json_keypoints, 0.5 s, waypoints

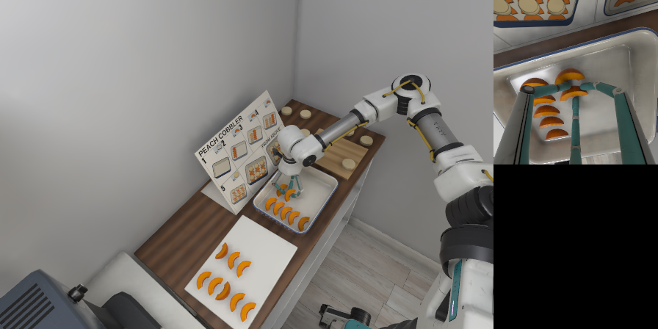R 531 -306 18, 0 0 -100, -80 -60 0, 26, tips 0 -19 199, 15 9 199, -19 11 199. Base. Camera 301 315 989, 36 -53 -77, -87 -48 -7
{"arm": {"points": [531.3, -306.0, 138.1, 549.5, -291.9, 18.1, 512.5, -319.6, 18.1], "thumb": [0.0, -19.3, 199.2], "index": [14.7, 9.0, 198.8], "middle": [-19.1, 10.9, 199.3]}, "base": [0.0, 0.0, 0.000]}

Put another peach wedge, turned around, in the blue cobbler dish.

{"arm": {"points": [531.0, -303.7, 151.3, 550.5, -288.7, 31.3, 510.8, -318.4, 31.3], "thumb": [0.0, -21.0, 199.2], "index": [16.3, 10.0, 198.9], "middle": [-20.8, 11.9, 199.4]}, "base": [0.0, 0.1, 0.000]}
